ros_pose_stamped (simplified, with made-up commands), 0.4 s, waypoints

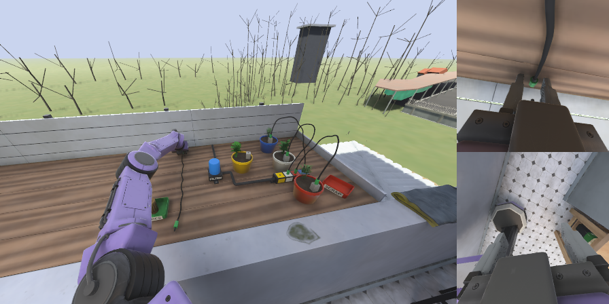R 406 -423 374, 0 0 -100, 0 -100 0, 94. L 535 821 18, 39 51 -77, -80 61 0, 32. Base. Head 41 33. Camera 117 59 548, 63 56 -54, 66 -75 0
right_pose: {position: {x: 0.4063, y: -0.4234, z: 0.3740}, orientation: {x: -1.000, y: 0.000, z: 0.000, w: 0.000}}
right_gripper: {position: 0.0940}
left_pose: {position: {x: 0.5347, y: 0.8214, z: 0.0183}, orientation: {x: -0.417, y: 0.842, z: 0.151, w: 0.308}}
left_gripper: {position: 0.0318}
base: {forward: 0.0000, left: 0.0000, turn_left: 0.000}
head: {pan: 0.724, tilt: 0.575}

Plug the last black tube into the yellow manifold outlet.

right_pose: {position: {x: 0.4067, y: -0.4230, z: 0.3739}, orientation: {x: -1.000, y: 0.000, z: 0.000, w: 0.000}}
left_pose: {position: {x: 0.5346, y: 0.8218, z: 0.0172}, orientation: {x: -0.418, y: 0.842, z: 0.151, w: 0.307}}
left_gripper: {position: 0.0000}
head: {pan: 0.721, tilt: 0.575}
